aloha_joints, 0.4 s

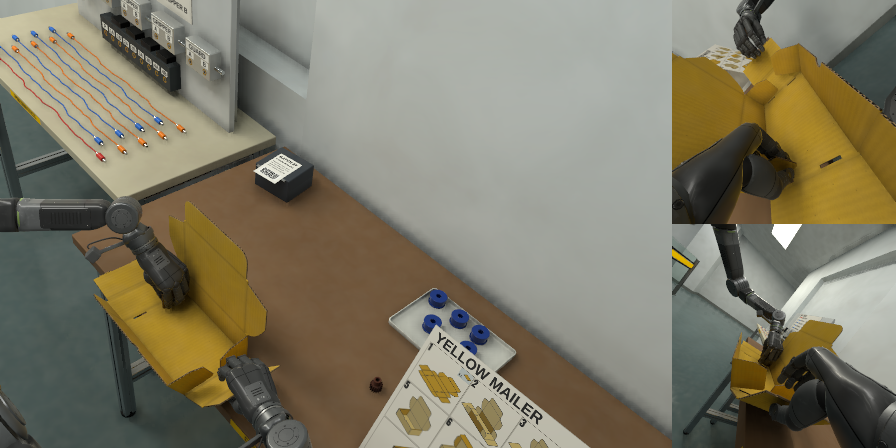R joints 16 41 -16 90 116 -67 -80, 426 -187 98, 14 62 -78, 17 76 63, 29, tips 15 23 125, 21 67 125, 4 67 125, -12 68 122, -27 70 109. L joints 44 35 -52 85 80 -60 -57, 489 120 19, 14 -3 -99, -12 99 -5, 0, tips 16 -39 123, 20 -51 126, 5 -50 124, -12 -48 121, -27 -48 109. Torso joints 314. Base. Camera -30 -772 1171, 57 49 -66, 72 -68 12
[0.761, 0.616, -0.916, 1.478, 1.395, -1.039, -0.995, 0.00, 0.016, -0.039, 0.123, 0.020, -0.051, 0.126, 0.005, -0.050, 0.124, -0.012, -0.048, 0.121, -0.027, -0.048, 0.109, 0.278, 0.723, -0.274, 1.573, 2.033, -1.176, -1.388, 0.30, 0.015, 0.023, 0.125, 0.021, 0.067, 0.125, 0.004, 0.067, 0.125, -0.012, 0.068, 0.122, -0.027, 0.070, 0.109, 0.314, 0.000, 0.000, 0.000]

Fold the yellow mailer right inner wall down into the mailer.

[0.749, 0.610, -0.925, 1.458, 1.391, -1.034, -1.006, 0.00, 0.019, -0.070, 0.106, 0.019, -0.030, 0.115, 0.005, -0.043, 0.121, -0.012, -0.045, 0.119, -0.026, -0.049, 0.109, 0.451, 0.702, -0.401, 1.641, 1.919, -1.204, -1.203, 0.25, 0.015, 0.028, 0.124, 0.021, 0.067, 0.125, 0.004, 0.068, 0.126, -0.012, 0.068, 0.122, -0.027, 0.070, 0.109, 0.313, 0.000, 0.000, 0.000]
